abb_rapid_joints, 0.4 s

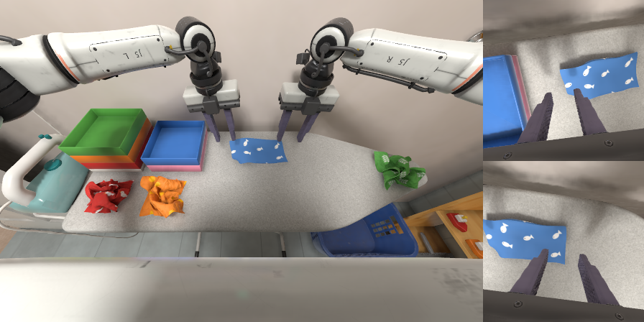R joints 94 35 -93 91 -85 87 -125, 501 -155 964, 1 5 -100, 0 -100 -5, 55. L joints 95 23 -93 85 -82 82 -118, 499 51 969, 0 -14 -99, 0 -99 14, 39. Torso joints 383. Base. Head 0 55. Camera 142 0 1341, 57 0 -82, 0 -100 0
T_ROB_R: MoveAbsJ [93.8,35.4,-92.6,91.1,-85.4,86.7,-124.5], vmax, fine, tool0;
T_ROB_R: g_MoveTo 54.7;
T_ROB_L: MoveAbsJ [94.6,22.9,-93.4,85.5,-82.0,81.8,-117.9], vmax, fine, tool0;
T_ROB_L: g_MoveTo 38.6;
Set_torso [382.8];
Set_base [0.0,0.0,0.0];
Set_head [0.0,54.9];

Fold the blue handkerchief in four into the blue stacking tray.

T_ROB_R: MoveAbsJ [91.3,31.2,-96.5,88.5,-87.8,82.5,-123.1], vmax, fine, tool0;
T_ROB_L: MoveAbsJ [94.6,22.8,-93.5,85.4,-82.1,81.7,-117.8], vmax, fine, tool0;
Set_base [-0.1,0.1,0.0];
